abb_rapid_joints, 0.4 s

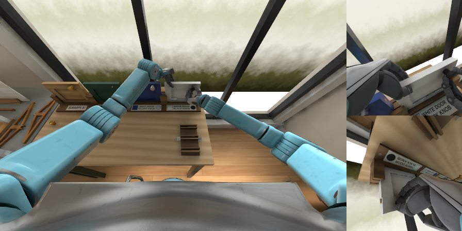R joints 41 31 -60 92 7 -34 -85, 610 -115 163, 100 -1 -1, 0 68 -73, 18, tips 15 30 124, 24 62 125, 6 63 125. L joints 55 1 -36 58 28 -57 39, 646 7 171, 0 -42 -91, -100 0 0, 13, tips 15 -33 124, 24 -60 125, 6 -61 125. Torso joints 387. Base. Head 0 56. Camera 114 0 631, 56 0 -83, 0 -100 0
T_ROB_R: MoveAbsJ [41.0,30.6,-60.0,92.3,6.9,-33.5,-85.3], vmax, fine, tool0;
T_ROB_R: g_MoveTo 18.1;
T_ROB_R: Set_thumb [14.7,29.8,124.5];
T_ROB_R: Set_index [24.2,62.2,125.3];
T_ROB_R: Set_middle [6.3,63.5,125.4];
T_ROB_L: MoveAbsJ [54.9,1.3,-36.5,58.0,28.1,-57.3,39.0], vmax, fine, tool0;
T_ROB_L: g_MoveTo 13.0;
T_ROB_L: Set_thumb [15.5,-32.6,123.9];
T_ROB_L: Set_index [24.1,-60.4,125.0];
T_ROB_L: Set_middle [6.4,-60.7,124.8];
Set_torso [387.0];
Set_base [0.0,0.0,0.0];
Set_head [0.0,56.0];

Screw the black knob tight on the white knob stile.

T_ROB_R: MoveAbsJ [33.8,30.4,-51.9,88.2,8.7,-13.0,-76.0], vmax, fine, tool0;
T_ROB_R: g_MoveTo 4.4;
T_ROB_R: Set_thumb [15.2,31.4,123.9];
T_ROB_R: Set_index [24.2,62.0,124.8];
T_ROB_R: Set_middle [6.3,63.2,124.9];
T_ROB_L: MoveAbsJ [54.9,1.2,-36.5,57.7,28.1,-57.2,38.9], vmax, fine, tool0;
T_ROB_L: g_MoveTo 0.2;
T_ROB_L: Set_thumb [18.1,-58.8,113.5];
T_ROB_L: Set_index [21.1,-44.5,118.9];
T_ROB_L: Set_middle [5.5,-47.9,119.0];
Set_base [0.0,0.1,0.0];
